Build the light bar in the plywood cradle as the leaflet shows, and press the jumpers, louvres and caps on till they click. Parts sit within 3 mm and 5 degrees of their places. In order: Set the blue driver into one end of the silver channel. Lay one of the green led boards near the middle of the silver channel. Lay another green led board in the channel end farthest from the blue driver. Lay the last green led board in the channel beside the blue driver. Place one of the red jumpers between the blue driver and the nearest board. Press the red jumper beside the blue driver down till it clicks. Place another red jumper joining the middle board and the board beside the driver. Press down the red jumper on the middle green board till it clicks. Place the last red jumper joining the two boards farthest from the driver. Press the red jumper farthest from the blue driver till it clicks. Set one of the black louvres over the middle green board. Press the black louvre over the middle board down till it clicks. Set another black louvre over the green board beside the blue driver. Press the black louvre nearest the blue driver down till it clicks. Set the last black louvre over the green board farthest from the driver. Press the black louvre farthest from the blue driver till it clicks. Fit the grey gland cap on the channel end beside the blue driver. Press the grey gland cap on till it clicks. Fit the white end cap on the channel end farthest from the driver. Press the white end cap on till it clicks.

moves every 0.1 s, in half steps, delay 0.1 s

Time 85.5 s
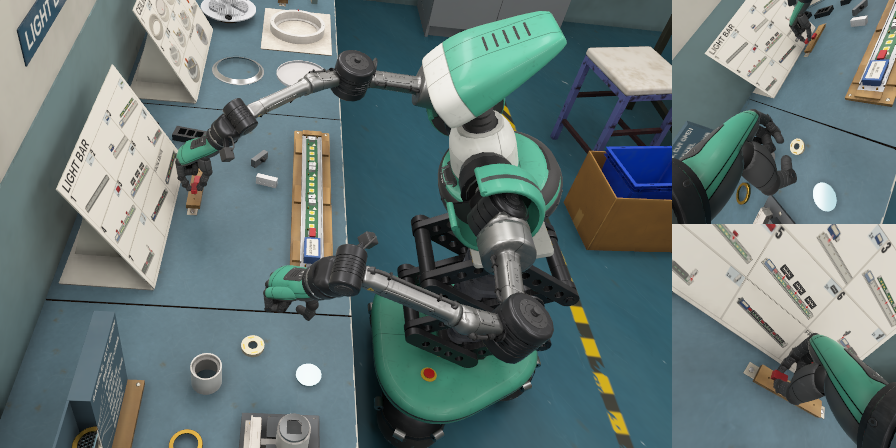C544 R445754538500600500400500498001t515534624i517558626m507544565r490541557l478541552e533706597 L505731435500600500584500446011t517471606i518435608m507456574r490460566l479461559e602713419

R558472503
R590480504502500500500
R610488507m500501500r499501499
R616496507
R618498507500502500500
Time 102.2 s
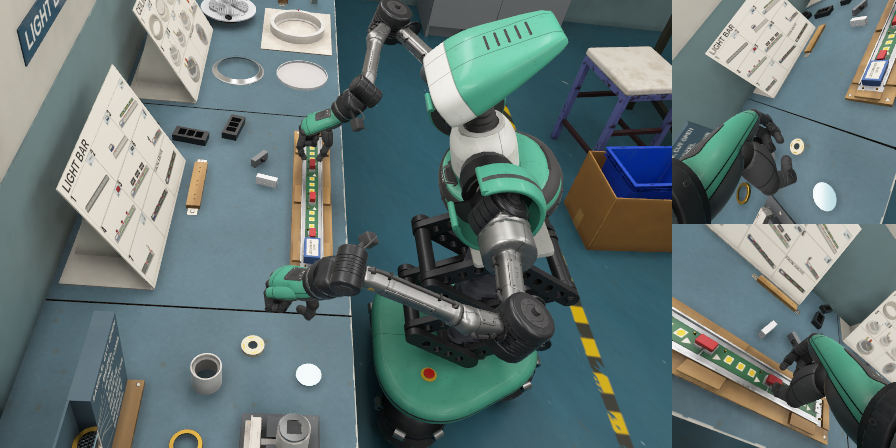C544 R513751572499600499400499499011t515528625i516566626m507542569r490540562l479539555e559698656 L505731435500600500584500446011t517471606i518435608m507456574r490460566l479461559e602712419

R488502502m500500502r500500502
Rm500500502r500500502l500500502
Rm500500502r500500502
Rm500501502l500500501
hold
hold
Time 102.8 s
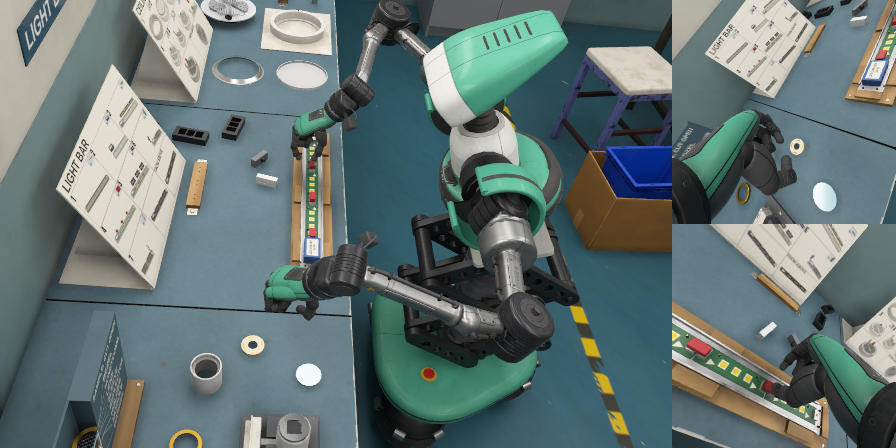C544 R510752572500600500400500498012t515528625i516566626m507544574r491540565l479539559e558699656 L505731435500600500584500446011t517471606i518435608m507456574r490460566l479461559e602712419

R500506500
R500512500
R500516500
R500520500
R500528500t501500500
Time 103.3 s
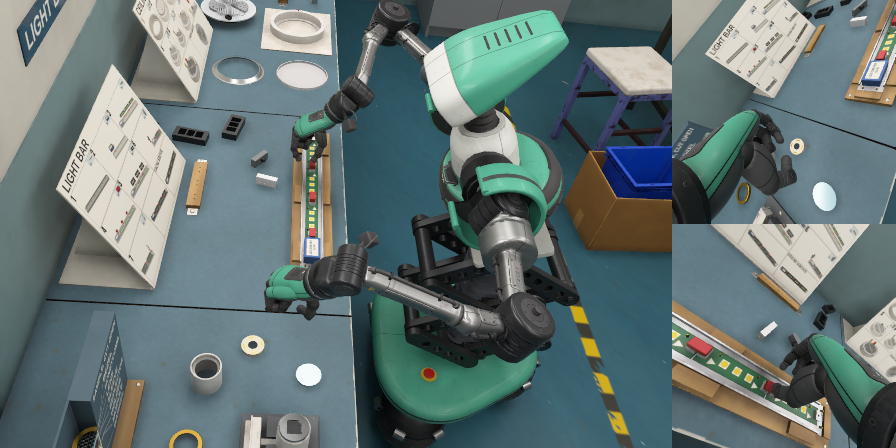C544 R510753572500600500400500498012t514528624i516566626m507544574r490540566l479539559e558699656 L506730435500600500584500446011t517471606i518435608m507456574r490460566l479461559e602712419

R500532502
R500534502
R498530504
R498520504t503499501
R498506504t504499502
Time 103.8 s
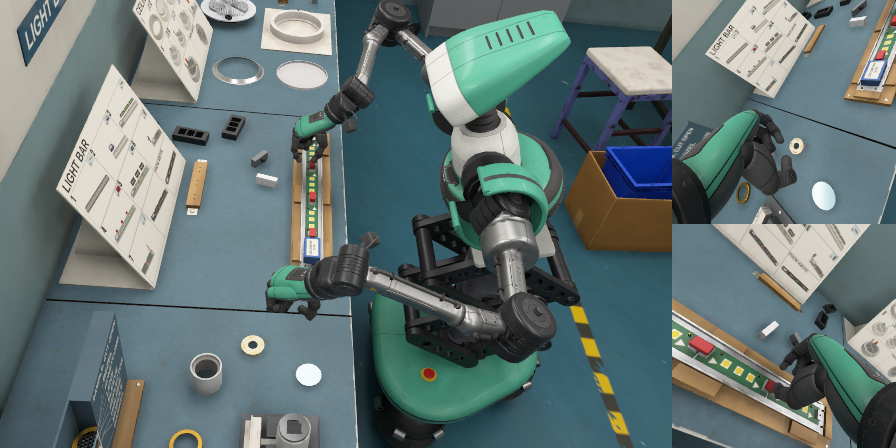C544 R510753572501600499400501498011t513529623i516566626m507544574r490540566l479539559e558699656 L506731435499600500584500446011t517471606i518435608m507456574r490460566l479461559e602712419

R498490502
R500476500
R502476500
Rt499500500e504488500
Rt498500499
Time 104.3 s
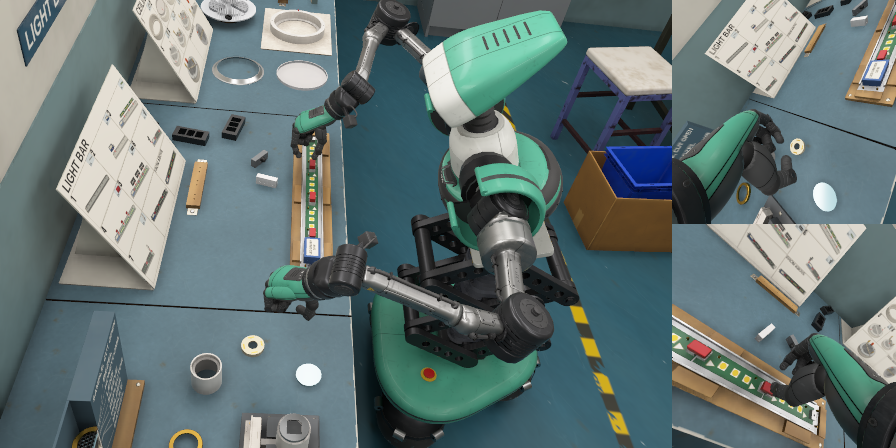C544 R510750572501600500400501498012t517528625i516566626m507544574r490540566l479539559e558698656 L505731435500600500584500446011t517471606i518435608m507456574r490460566l479461559e602712419

hold
R496500502t499498500i499501500
R484494512t500493500i500507500
R467490525500504500500t500488500i500512500
R445492545500508500500t500487500i500513500
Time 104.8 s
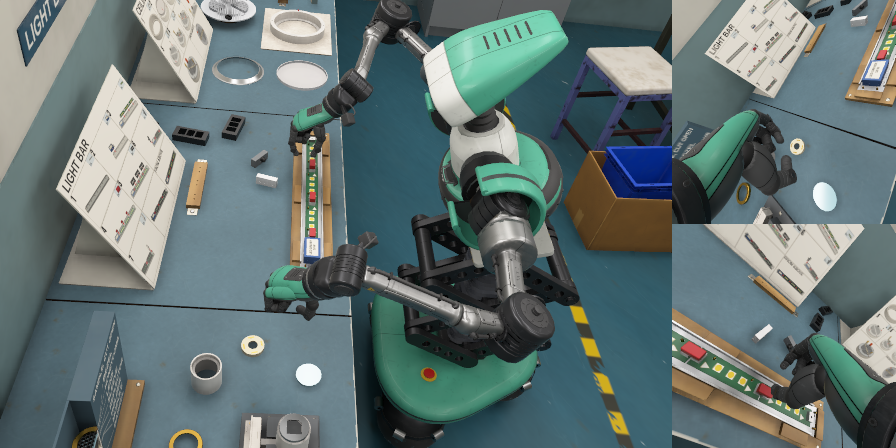C544 R508749574500600500400500499018t515524625i515570626m507544574r490540566l479539559e559698656 L505731435500600500584500446011t517471606i518435608m507456574r490460566l479461559e602712419

R425496560500510500500
R410500570500510500500
R404500574500510502500
R404500576500512502500e498506500
R404500576500514502500e492502494
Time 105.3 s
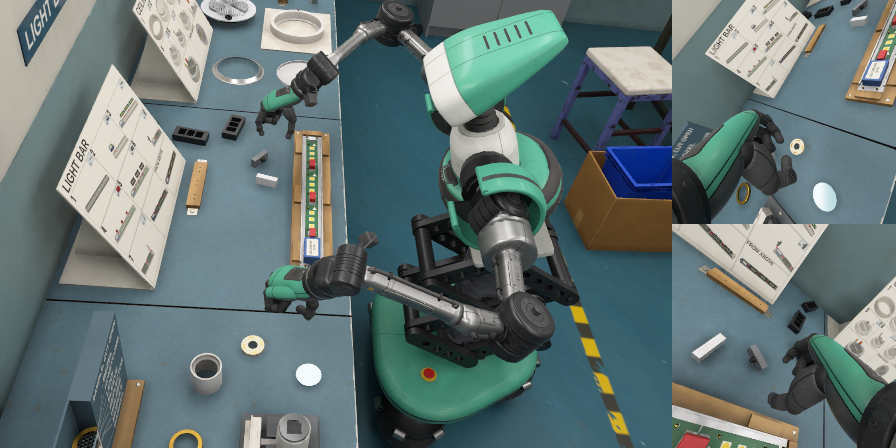C544 R486748591501600500400501508035t515513625i515581626m507544574r490540566l479539559e561701659 L505731435500600500584500446011t517471606i518435608m507456574r490460566l479461559e602712419

R404502574500512502500e482502486
R406506572500512502500
R423520560500510500500
R441528547500508502500
R467528525502504502500
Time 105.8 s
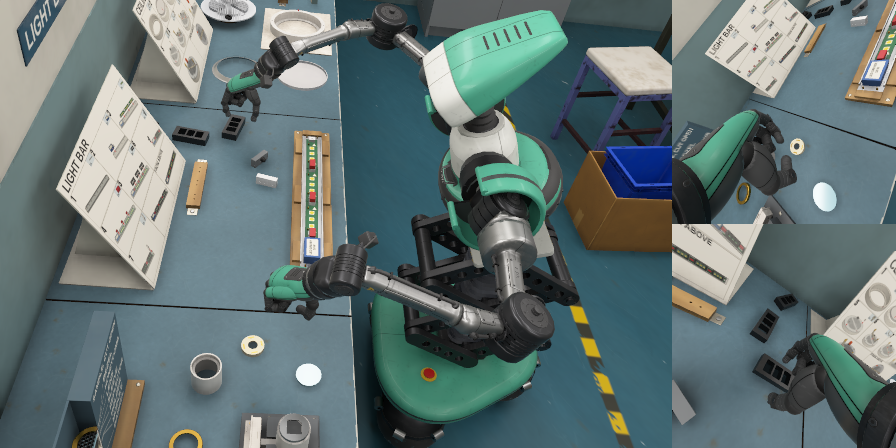C544 R464751609501600499402501518035t515513625i515581626m507544574r490540566l479539559e557702656 L505731435500600500584500446011t517471606i518435608m507456574r490460566l479461559e602712419

R488522508
R500512498
R502504498
hold
R500500500
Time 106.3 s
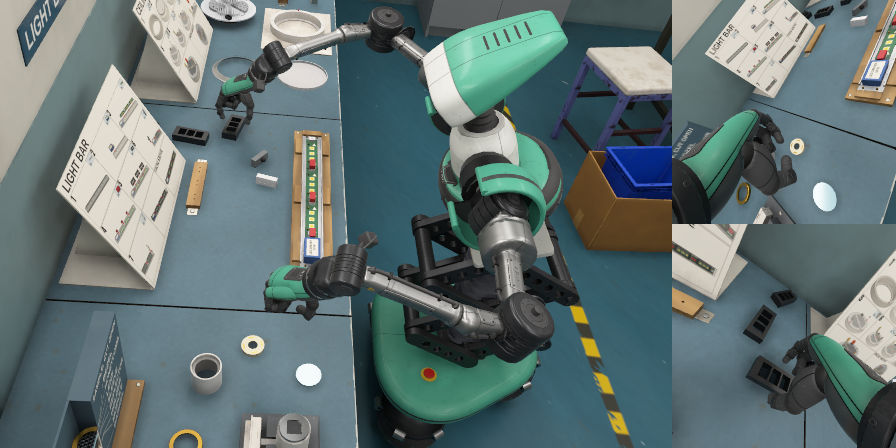C544 R461755611500600500402500519035t515513625i515581626m507544574r490540566l479539559e556704655 L505731435500600500584500446011t517471606i518435608m507456574r490460566l479461559e602712419

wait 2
R500510500
R498520500t500504500i500497500
R498526500498502500500t500506500i500495500
R498524500t500506500i500495500
R500516500t500505500i500495500
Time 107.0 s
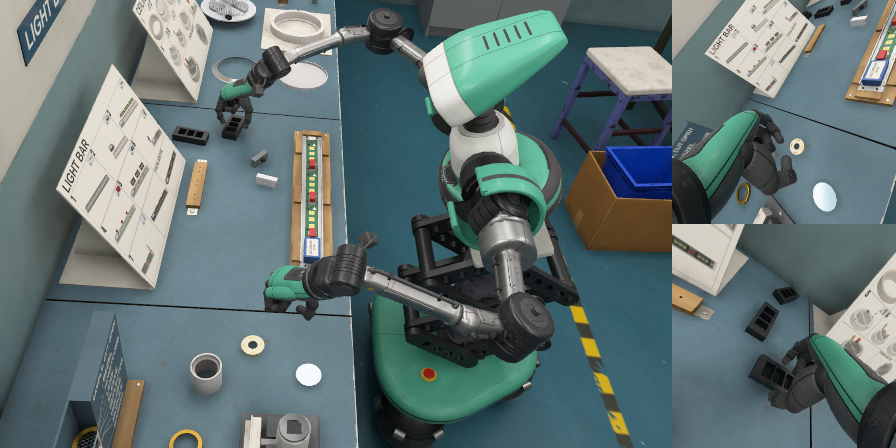C544 R461759611500600499402500520029t515517625i515577626m507544574r490540566l479539559e555705655 L505731435500600500584500446011t517471606i518435608m507456574r490460566l479461559e602712419

R500506500t500504500i500494500
R500502500t500504500i500494500
R500502500t500505500i500497500
R502504500t500506499i500494499m500500499
Rt501513497i502488497m500500497r500501498l500500497
R500496500t501517495i502482495r500500497l501500497
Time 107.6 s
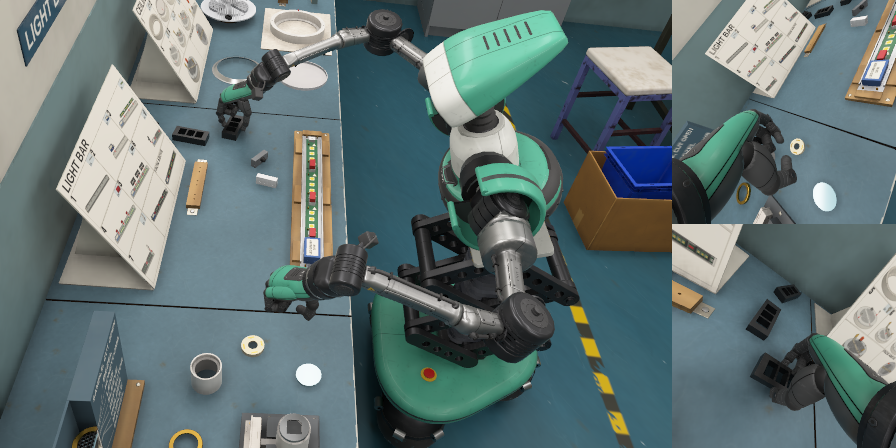C544 R460761611500600499402500520022t515521625i515572626m507544574r491540565l479539559e555706655 L505731435500600500584500446011t517471606i518435608m507456574r490460566l479461559e602712419

R500484500m500500497
R500470500t501518496i502482496m500500497r500500497l501501498
R500466500m500500497r500500497l500500498
R500476500m500500497l500500498
R500490500m500500497r500500497l500500498
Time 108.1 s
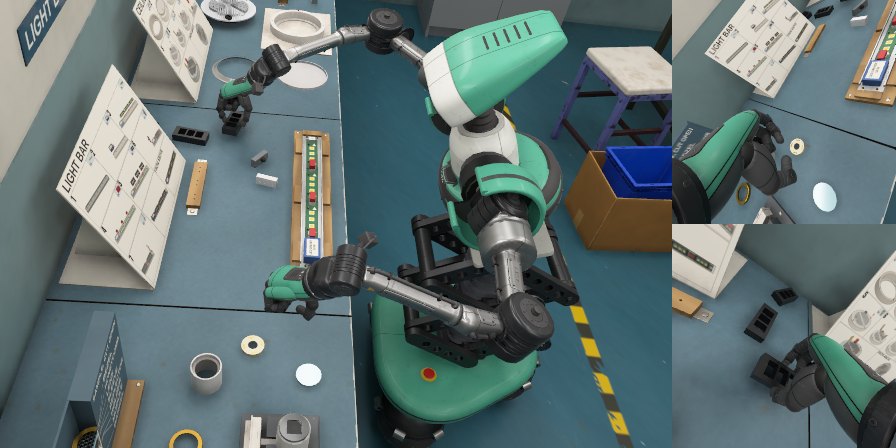C544 R460756611500600499402500520021t515522624i515571625m507544569r491540561l479540555e555705655 L505731435500600500584500446011t517471606i518435608m507456574r490460566l479461559e602712419

hold
Rm500500497r499501497l500501498
R502496498
R508480494m500500497l500501498
R518464484
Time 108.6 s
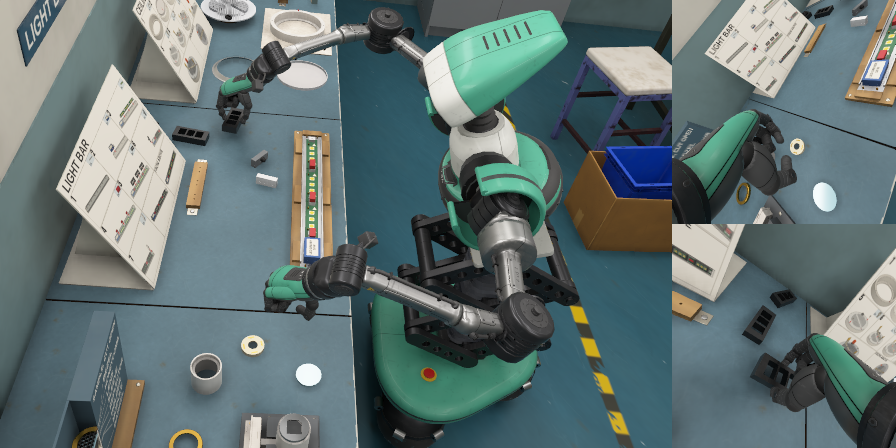C544 R461755611500600499402500520021t515522624i515571626m507544565r490541557l479541552e556704655 L505731435500600500584500446011t517471606i518435608m507456574r490460566l479461559e602712419

R543464459502496500500t502518496m500501498r500502499l500501499
R568474432502492500500e512480506
R584486416500490500500e510482504
R590494412500490500500e504488500
R592498412500490500500e498486494
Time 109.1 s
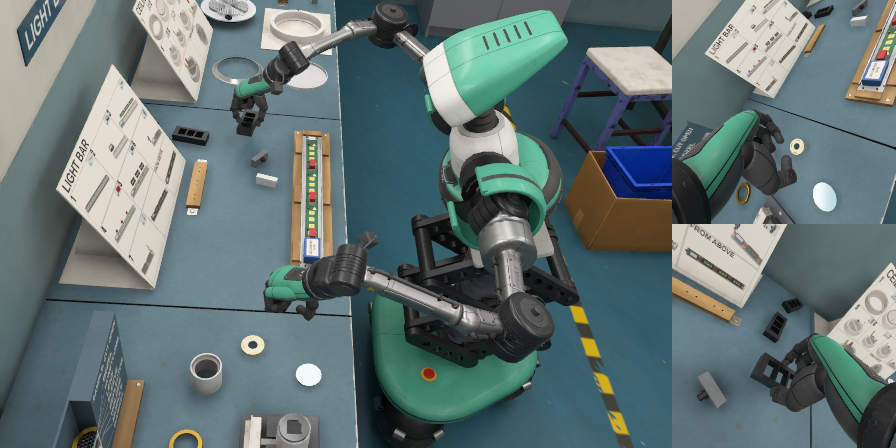C544 R475748596499600500401499514021t515522624i515571626m507545562r490542556l478542551e558700656 L505731435500600500584500446011t517471606i518435608m507456574r490460566l479461559e602712419

R590502412500490498500
R590500410500490498500
R592500408502490498500
R592500410502490500500
R588502414500490500500
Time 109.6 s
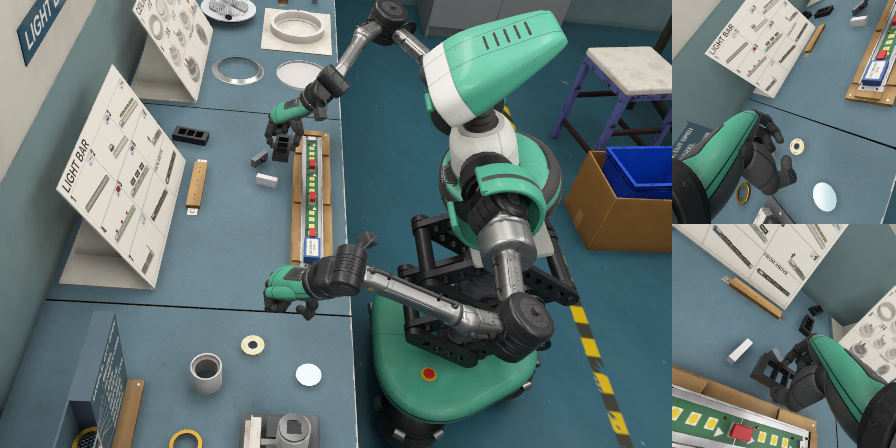C544 R497748575499600501400499506021t515522624i515571626m507545562r490542556l478542551e555697652 L505731435500600500584500446011t517471606i518435608m507456574r490460566l479461559e602712419

R576506426500490498500
R559510441500492498500
R535514465
R516514484
R504510496
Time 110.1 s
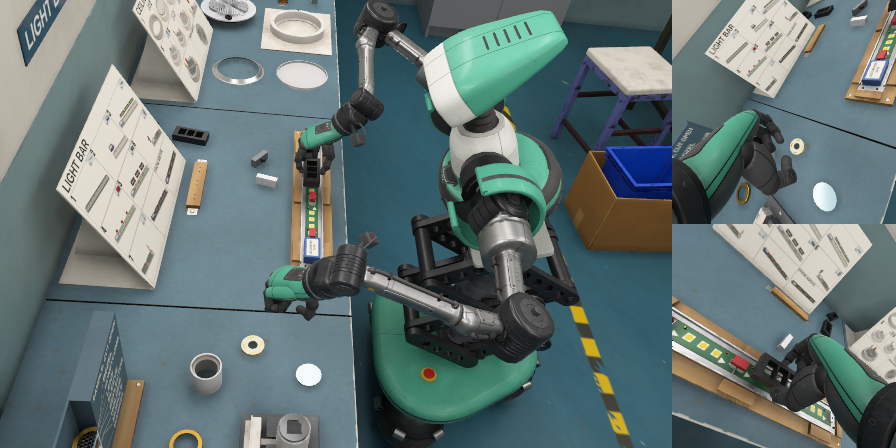C544 R514750557499600501400499499021t515522624i515571626m507545562r490542556l478542551e548694642 L505731435500600500584500446011t517471606i518435608m507456574r490460566l479461559e602712419

hold
hold
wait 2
R500500502
R500502502498498500500
R500506502
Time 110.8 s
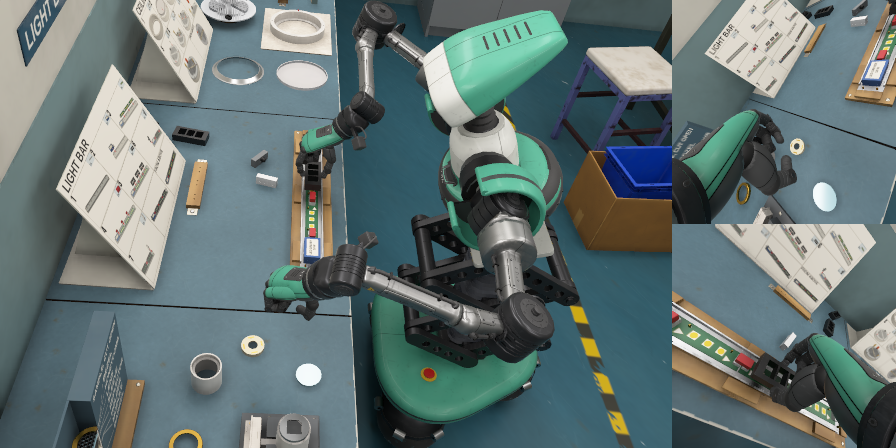C544 R515752557500600501400500499021t515522624i515571626m507545562r490542556l478542551e548695642 L505731435500600500584500446011t517471606i518435608m507456574r490460566l479461559e602712419

R500508500e502496504
R502510500
R502508498
R502510500
R500508500
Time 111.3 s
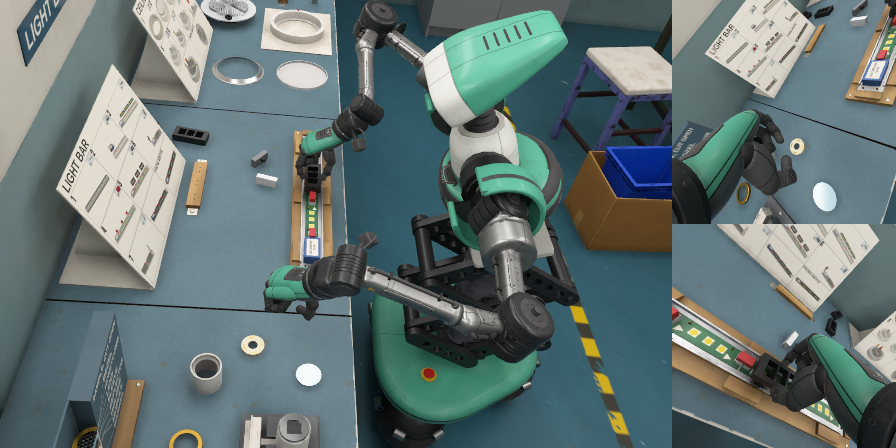C544 R515754557500600500400500498021t515522624i515571626m507545562r490542556l478542551e548695642 L505731435500600500584500446011t517471606i518435608m507456574r490460566l479461559e602712419

R500508500
R500508500
R500508500
R502508500
R502506500
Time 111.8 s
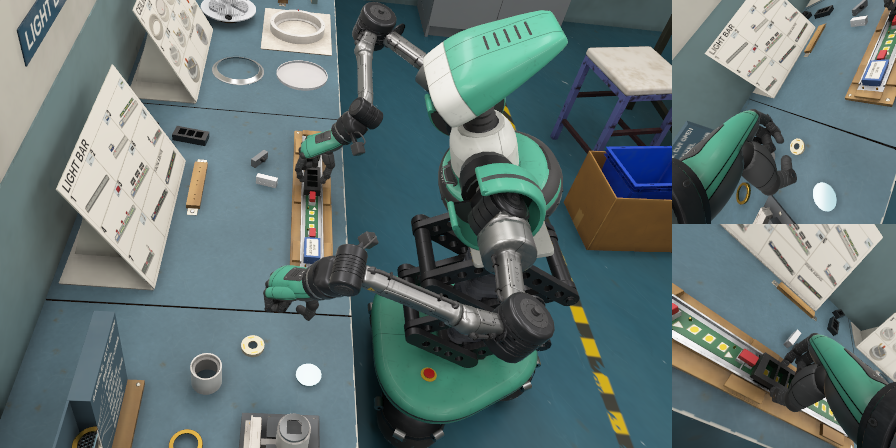C544 R515756557500600500400500499021t515522624i515571626m507545562r490542556l478542551e547696642 L505731435500600500584500446011t517471606i518435608m507456574r490460566l479461559e602712419

hold
R500500500
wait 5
Rt501515497i502485496
R500502500t500506499i500493499
Rt500499500i500501500
R500500500t500499500
R500498500t500499500i500502500
R500494500t500498500i500502500
R500480500t500496500i500505500m500500501
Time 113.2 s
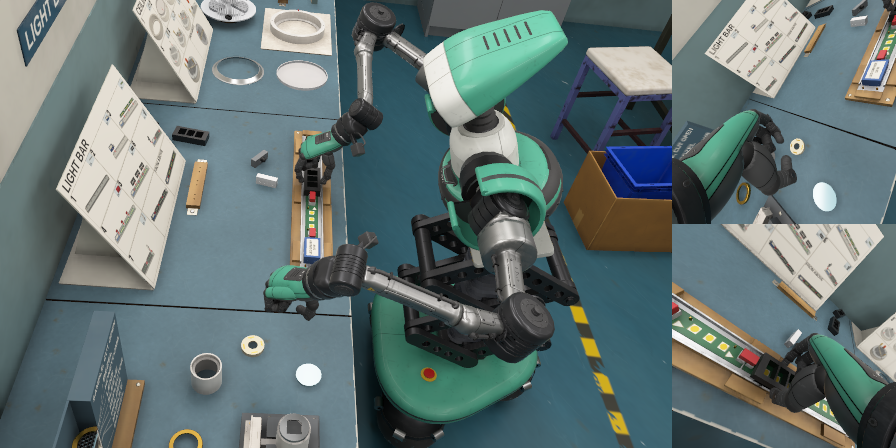C544 R515757557500600500400500498025t515519624i515573626m507545562r490542556l478542551e547696642 L505731435500600500584500446011t517471606i518435608m507456574r490460566l479461559e602712419

R500466500500504500500t500491500i500509500m500499505r500499504l500500503
R502472500500524500500t500489500i500511500m500499506l500499504
R502490500500548500500m500500506r500498507l501498506
R500500500500566500500m499500506r500499505l500499503
R500502500500572500500m499500505r500499505e472482431
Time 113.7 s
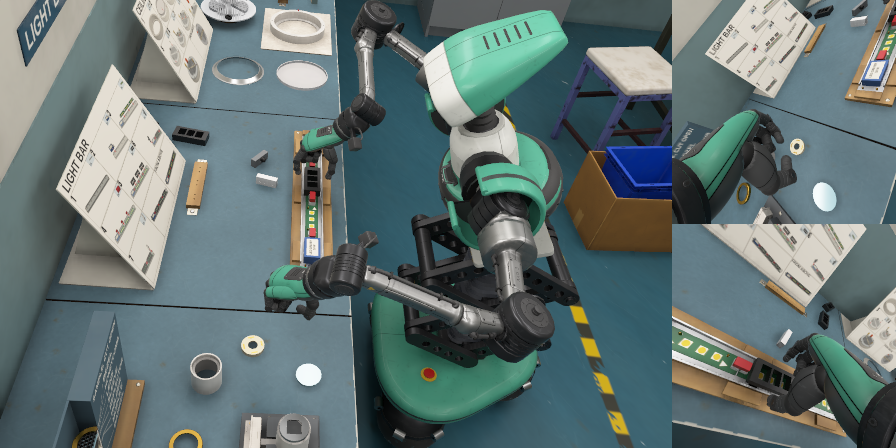C544 R515752557500600500401500516041t515509624i515585626m507544568r490541561l478540555e546693638 L505731435500600500584500446011t517471606i518435608m507456574r490460566l479461559e602712419

R502500500502574500500m500499504r500500502l500500502e484462428
R502500500502576500500r500500502e496442426
R502500500502576500500m500500501e506436426
R500500500500574502500e512442426
R500500500500568502500l501499501e516450434
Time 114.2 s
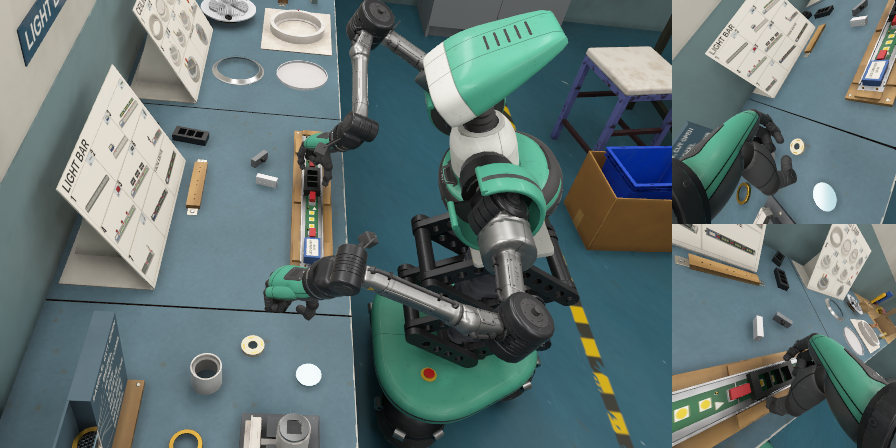C544 R515752557500600500433500574043t515507624i515586626m506543574r490540566l478540559e542683619 L505731435500600500584500446011t517471606i518435608m507456574r490460566l479461559e602712419

R500498502500558500500
R500498502500536500500
hold
hold
hold
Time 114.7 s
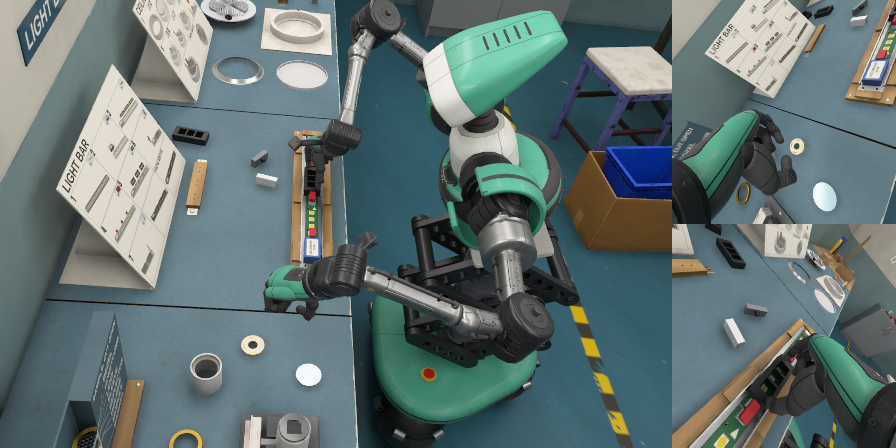C544 R515752557499600500468500595043t515507624i515586626m506544574r490540566l479539559e544677609 L505731435500600500584500446011t517471606i518435608m507456574r490460566l479461559e602712419

hold
R498506500e500498494
R496514500
R496516500
R500518500
R500524500
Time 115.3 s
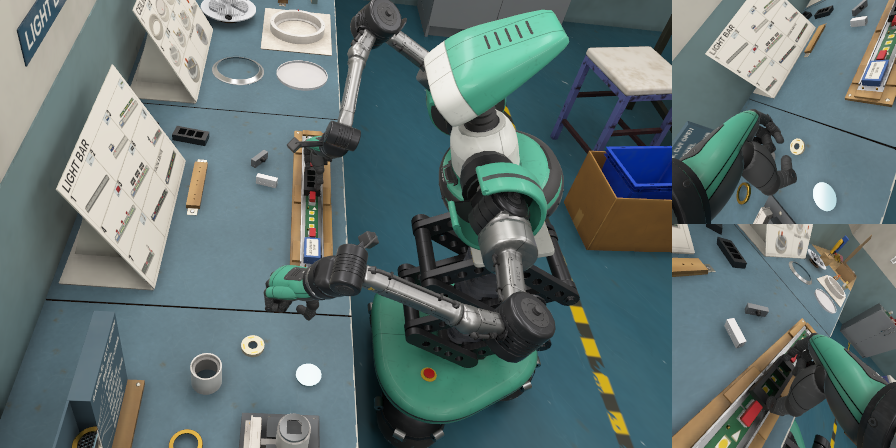C544 R514753557499600500468500595043t514507624i514586626m506544574r490540566l479539559e544677609 L506730435500600500584500446011t517471606i518435608m507456574r490460566l479461559e602712419

R500530500i501500500
R500536500t501501500
R500540500
hold
R498538502t502498501i502501501
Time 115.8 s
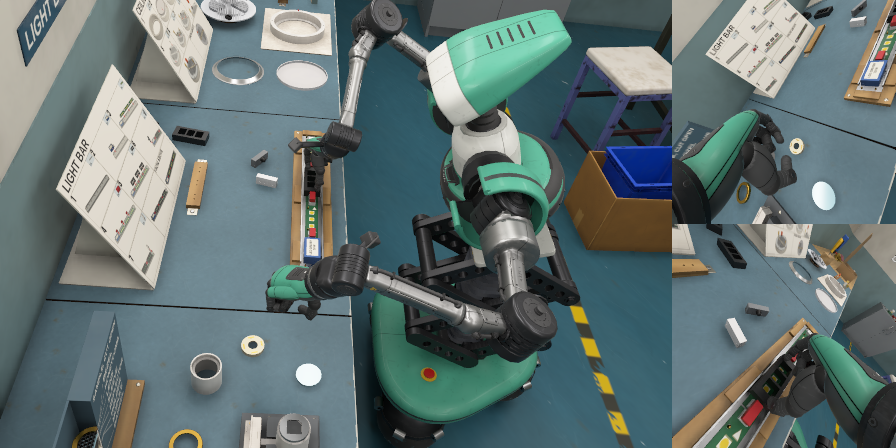C544 R514754557498600499468500595043t514507624i514587625m506544574r490540566l479539559e543677609 L506730435499600500584500446011t517471606i518435608m507456574r490460566l479461559e602712419

R498524502
R498508502
R498492500t502497501
R498478500i502502500
R500478500i501501500
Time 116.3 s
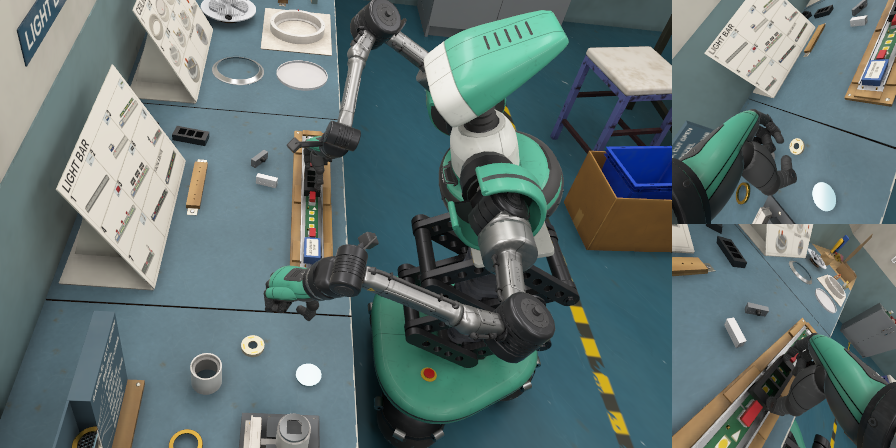C544 R514753557500600500468500595045t515506625i516587626m506544574r490540566l479539559e543677609 L505731435500600500584500446011t517471606i518435608m507456574r490460566l479461559e602712419

Rt499501500i499500500
R502498500
hold
R498498502i500499500
R486492510500502502500t500502500i500497500
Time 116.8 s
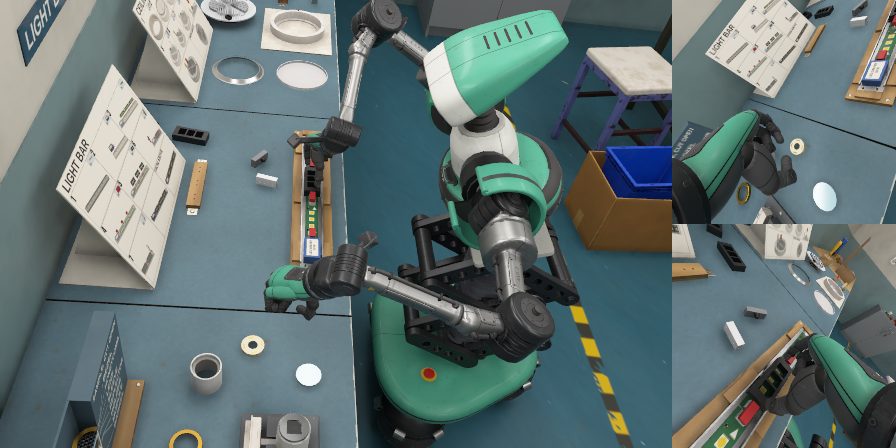C544 R514750557500600500468500595046t515505625i515588626m506544574r490540566l479539559e544676609 L505731435500600500584500446011t517471606i518435608m507456574r490460566l479461559e602712419

R466488519498504504500i500497500
R437490533496510510500t500502500i500497500
R413494544496516516500t500502500i500496500e502504520
R401498552495518522500t500502500e500506518
R397500554495518524500t500502500e496512514
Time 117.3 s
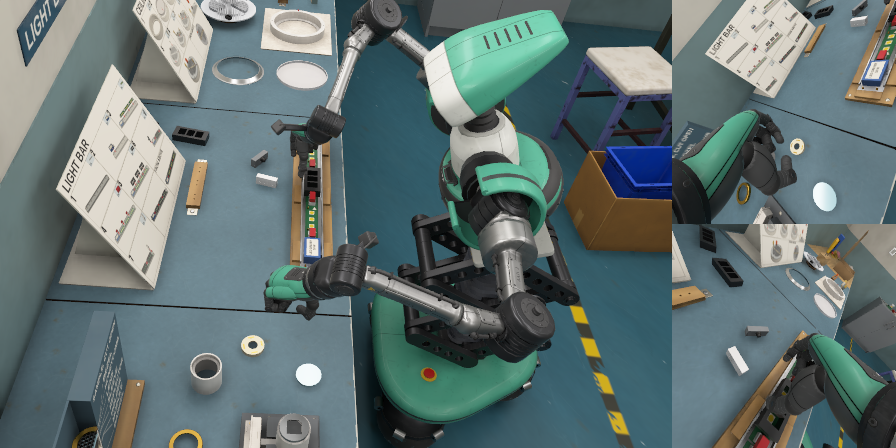C544 R499748565491600498476500597041t515508625i515583626m506544574r490540566l479539559e544677614 L505731435500600500584500446011t517471606i518435608m507456574r490460566l479461559e602712419

R395500556495518524500t500503500e492516510
R393502557497520522500e488522502
R393500555497520524500t500503500e488520496
R393502553499518524500t500501500i500498500
R393500553499518526500t500506499i500492499m500500498r500500498l500500499
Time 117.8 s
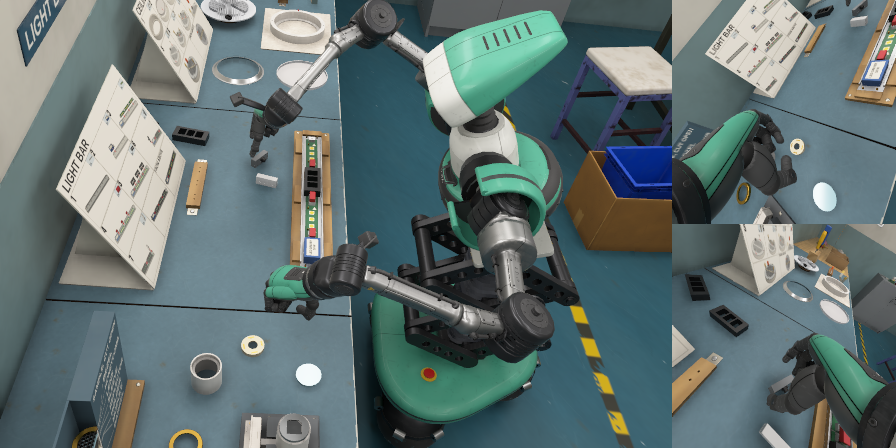C544 R473748578473596498492500600037t515511625i515582626m506544574r490540566l479539559e542681615 L505731435500600500584500446011t517471606i518435608m507456574r490460566l479461559e602712419

R393502553499520524500t500500499i500499500m501500500r500500499l500500501e476548481
R391504549499520524500t500500499i500502500m500500501r500501500l500500501e471570475
R395510550501518524500t500498500m500500501r500500501l500500501e471578467
R411522544503516522500e479578461
R433528532502512518500e483568456
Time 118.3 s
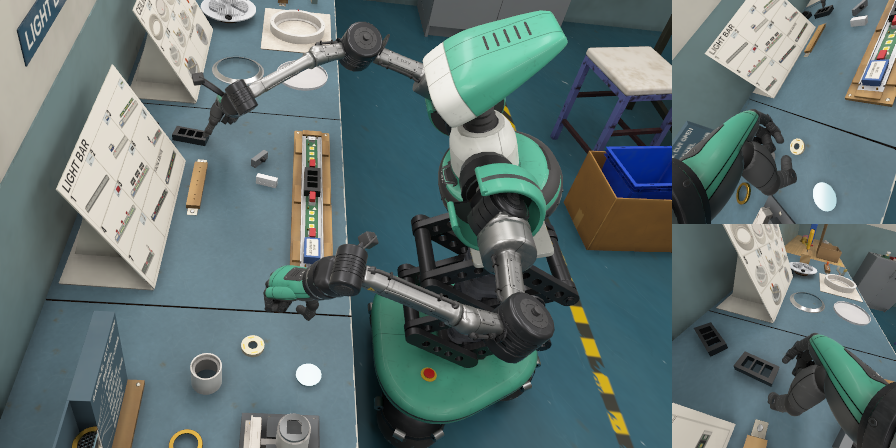C544 R445749592455589504509500600035t515513624i515580626m506544574r490540566l479539560e536696608 L505731435500600500584500446011t517471606i518435608m507456574r490460566l479461559e602712419

R464532517502508510500
R486526506502502506500
R498516498
R500504498500500502500
hold
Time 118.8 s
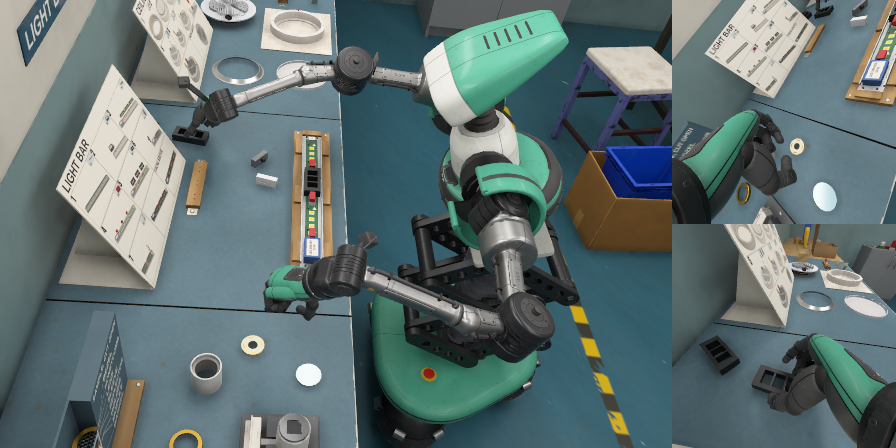C544 R435755597448585509515499599035t515512624i515581626m506544574r490540566l479539560e533706602 L505731435500600500584500446011t517471606i518435608m507456574r490460566l479461559e602712419

hold
hold
R500510498
R498520498t500504500i500497500
R498526498498500500500t500506500i500495500
R498522500
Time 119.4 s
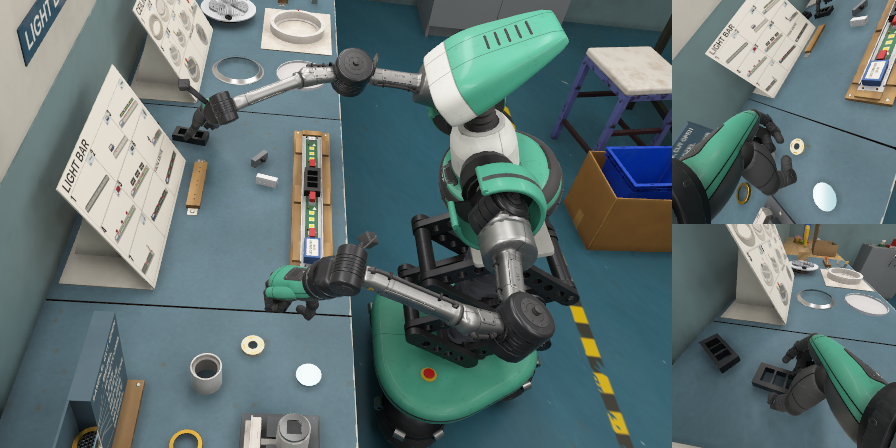C544 R435758597448585508516500599033t515514624i515579626m506544574r490540566l479539560e533708601 L505731435500600500584500446011t517471606i518435608m507456574r490460566l479461559e602712419

R500514500t500504500i500495500
R500506500t500503500i500495500
R500502500t500503500i500495500
R500502500t500503500i500495500
R500504500t500499500i500499500
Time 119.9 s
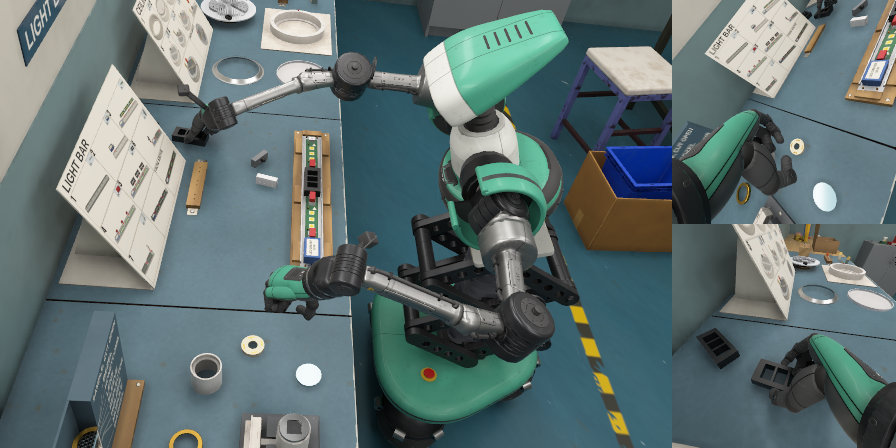C544 R434761597448585508516500599024t515519624i515573626m506544574r490540566l479539560e533709600 L505731435500600500584500446011t517471606i518435608m507456574r490460566l479461559e602712419

Rt500506499i500493498m500500499r500500499l500500499
R500494500t500513498i501487497m500500497r500500497l501500497
R500482500t501518497i502483496
R502470502m500500497r500500497l501500497
R502466502t501518496i502483496m500500497r500500497l501500497
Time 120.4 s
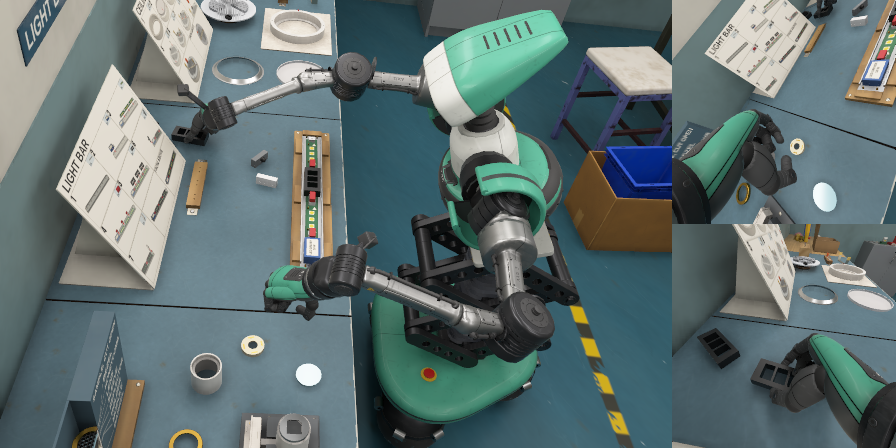C544 R434759597448585508515500599021t515521624i515570625m506544571r490540563l479539557e533708601 L505731435500600500584500446011t517471606i518435608m507456574r490460566l479461559e602712419

R500476500m500500497r500500497
R500490498m500500497r500500497l500500498
Rm500500497r500500497l500500498
hold
Rm500500497r500501498l500501498
